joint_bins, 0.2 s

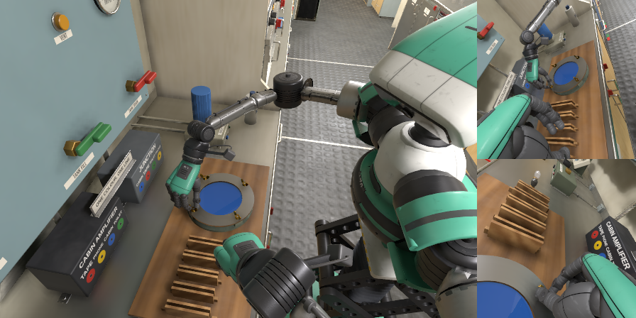R joints 87 30 -88 81 98 -52 -24, 557 -5 58, -1 0 -100, 35 94 0, 0, tips 38 43 121, 20 54 124, 6 44 74, -10 40 66, -21 39 59. L joints 83 93 -59 127 118 -71 -28, 364 254 220, 0 0 -100, -46 89 0, 25, tips 15 -27 124, 23 -67 126, 6 -68 125, -10 -40 66, -22 -39 59. Torso joints 259. Base. Camera 366 493 722, 8 -73 -68, -99 -14 4

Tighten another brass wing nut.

131 132 123 137 114 135 156 0 128 128 128 128 128 128 128 128 128 128 128 128 128 128 128 128 128 128 128 128 128 128 67 128 128 128 128 128 128 128 128 128 128 128 128 128 128 128 128 128 128 128
